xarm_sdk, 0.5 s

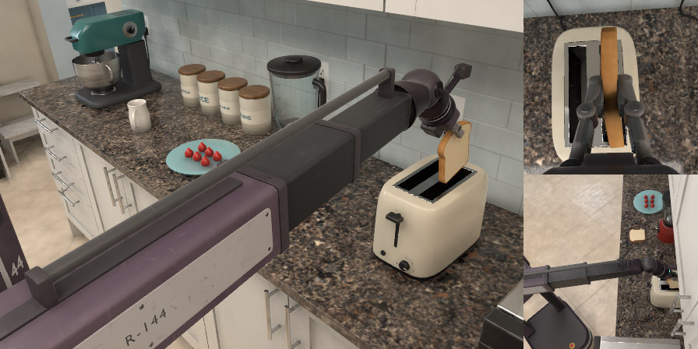R 613 734 324, 52 52 -68, 70 -71 -1, 9. Camera 311 -217 783, -9 86 -50, 100 7 -6
arm.set_servo_cartesian([612.8, 734.0, 323.9, -179.5, -47.2, 44.1])
arm.set_gripper_position(115)

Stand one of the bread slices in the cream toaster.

arm.set_servo_cartesian([607.6, 736.3, 323.2, -179.5, -47.2, 44.5])
arm.set_gripper_position(116)
